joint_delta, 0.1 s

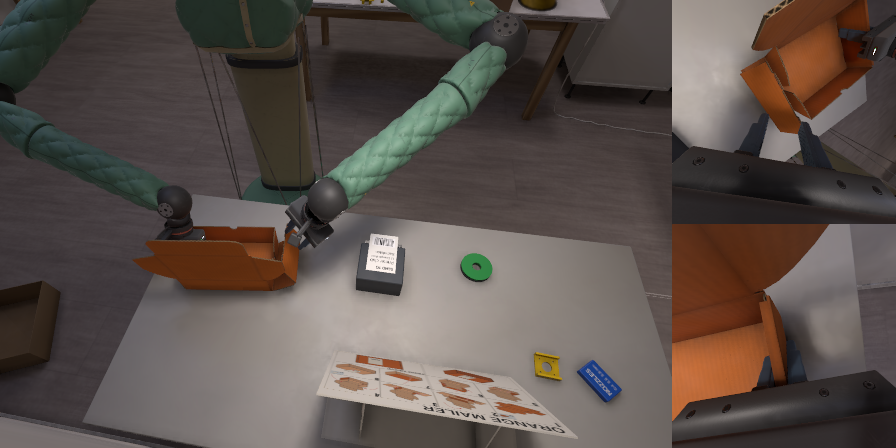R joints 66 36 -103 103 -146 64 -95, 741 -97 21, 45 0 -89, 1 -100 1, 9. L joints 73 54 -97 104 99 -57 1, 705 214 150, -11 -44 -89, -64 -66 40, 42. Torso joints 874. Base. Camera 1217 360 959, -57 -5 -82, -5 100 -3

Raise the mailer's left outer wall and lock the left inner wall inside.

R494499498499478501513498 L480519507489539544526500 T501 B500500500
